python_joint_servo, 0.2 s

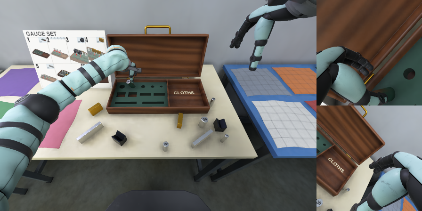R joints 121 85 -72 124 -118 105 -145, 423 -199 367, 0 0 -100, 100 0 0, 81, tips 13 -10 103, 18 89 104, 3 90 105. L joints 74 36 -52 70 66 -78 65, 682 131 95, 5 -1 -100, -100 8 -5, 46, tips 13 -10 104, 17 -69 105, 3 -68 106. Torso joints 237. Base. Head 0 43. Camera 145 -1 517, 63 0 -77, 0 -100 0
right.servo_j([2.107, 1.483, -1.254, 2.165, -2.068, 1.825, -2.534])
right.gripper.move(0.081)
right.move_thumb(0.013, -0.010, 0.103)
right.move_index(0.018, 0.089, 0.104)
right.move_middle(0.003, 0.090, 0.105)
left.servo_j([1.283, 0.628, -0.899, 1.225, 1.149, -1.358, 1.135])
left.gripper.move(0.046)
left.move_thumb(0.013, -0.010, 0.104)
left.move_index(0.017, -0.069, 0.105)
left.move_middle(0.003, -0.068, 0.106)
torso.move(0.237)
base.move(0.000, 0.000, 0.000)
head.move(-0.001, 0.751)

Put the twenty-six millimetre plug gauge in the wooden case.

left.servo_j([1.278, 0.635, -0.896, 1.232, 1.151, -1.344, 1.118])
left.move_middle(0.004, -0.068, 0.106)
